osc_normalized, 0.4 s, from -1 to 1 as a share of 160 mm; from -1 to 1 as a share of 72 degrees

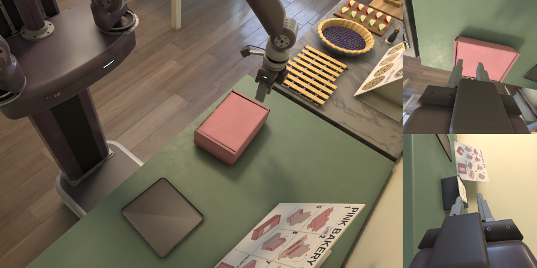R 364 -475 107, 74 68 0, 2 -1 100, 35. L 515 365 183, -1 0 -100, 9 -100 0, 34. Base. Camera 757 -303 876, -33 48 -81, 76 64 7

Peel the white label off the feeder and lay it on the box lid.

[0.185, 0.174, -0.132, 0.000, 0.000, 0.000, 0.27, 0.000, 0.000, 0.000, 0.000, 0.000, 0.000, 0.28, 0.000, 0.000, 0.000]
